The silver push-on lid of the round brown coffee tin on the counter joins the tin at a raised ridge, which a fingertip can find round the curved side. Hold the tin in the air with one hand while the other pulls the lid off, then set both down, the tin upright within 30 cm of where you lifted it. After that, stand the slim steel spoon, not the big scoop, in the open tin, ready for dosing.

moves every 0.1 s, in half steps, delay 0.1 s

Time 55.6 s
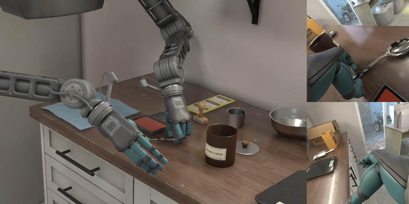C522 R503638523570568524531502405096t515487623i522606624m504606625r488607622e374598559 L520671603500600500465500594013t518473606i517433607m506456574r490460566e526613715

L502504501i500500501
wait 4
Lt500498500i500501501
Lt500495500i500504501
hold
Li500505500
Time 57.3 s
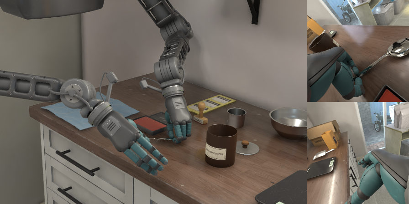C522 R503638523570567524531502405096t515487623i522606624m504606625r488607622e374598559 L521671602500600500465500594004t517470606i519446607m506456574r490460566e526613715

Lt500495499i500502499m500500499r500500499
Lm500500497r500500497
Lt500496499i500503499
Lm500500497r500500497
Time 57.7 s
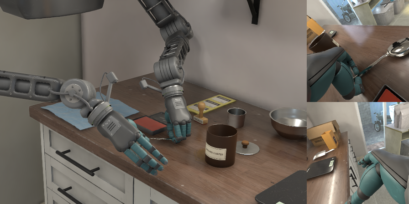C522 R503638523570567524531502405096t515487623i522606624m504606625r488607622e374598559 L520671602500600500465500594001t518467606i519446607m507456572r490460564e526613715

Li501505498m500500497r500499498
Lr500499498
hold
hold
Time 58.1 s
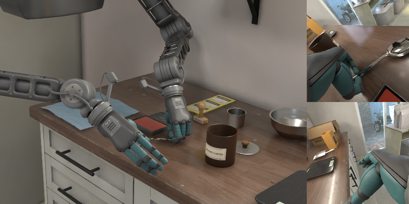C522 R503638523570567524531502405096t515487623i522606624m504606625r488607622e374598559 L520671602500600500465500594000t518467606i519446608m507456569r490459561e526613715

hold
L499502502
L499500502
hold
L502496501
L502492501
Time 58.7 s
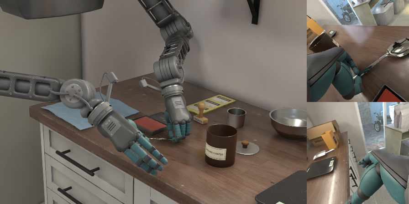C522 R503638523570568524531502405096t515487623i522606624m504606625r488607622e374598559 L520670603500600500465500594000t518467607i519446608m507456569r490459561e526613715

L500488500
L500488500
L500492500
L500496500
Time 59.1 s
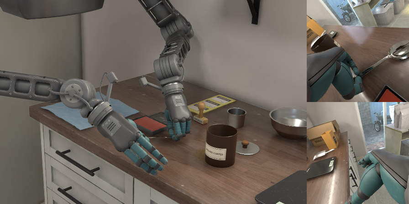C522 R503638523570568524531502405096t515487623i522606624m504606625r488607622e374598559 L520668603500600500465500594000t518467607i519447607m507456569r490459561e527612715

hold
hold
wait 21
Lt500498497i501503499
hold
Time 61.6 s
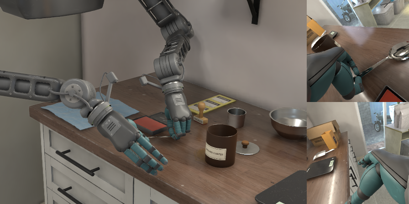C522 R503638523570568524531502405096t515487623i522606624m504606625r488607622e374598559 L520668603500600500465500594000t518467607i519447607m507456569r490459561e527612715

hold
hold
hold
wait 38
L498494499500498496500
